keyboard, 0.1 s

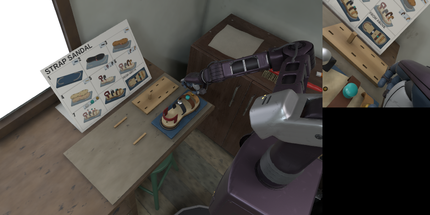R 150 877 719, 0 100 0, -75 0 66, 19, tips 13 19 90, 13 65 93, 6 37 63, -8 34 55, -18 33 50. Base. Camera 960, 3 81 58, 100 -3 0

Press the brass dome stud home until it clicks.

> r6 z31 thumb 0 -4 0
